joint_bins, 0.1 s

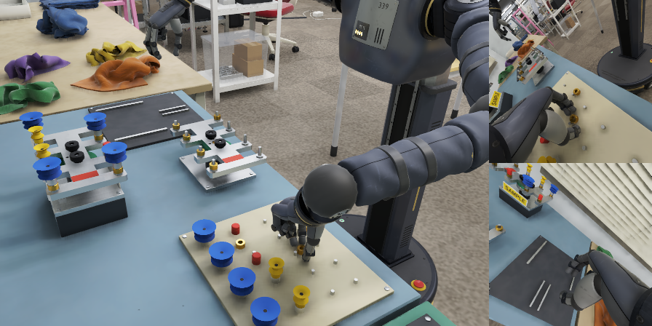R joints 114 74 -112 112 -108 61 -136, 537 -348 183, 0 0 -100, 100 0 0, 37, tips 15 21 124, 24 72 125, 6 73 125, -10 40 66, -21 39 59. L joints 67 48 -73 59 114 -87 -99, 551 333 15, 0 1 -100, 26 97 1, 26, tips 15 -26 124, 23 -67 125, 7 -67 125, -10 -41 66, -22 -40 59. Torso joints 650. Base. Camera 934 791 547, -42 -74 -52, -87 49 1

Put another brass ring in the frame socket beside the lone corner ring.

128 128 128 128 128 128 128 98 128 128 128 128 128 128 128 128 128 128 128 128 128 128 128 128 128 128 127 128 128 128 70 128 128 128 128 128 128 128 128 128 128 128 128 128 128 128 128 128 128 128
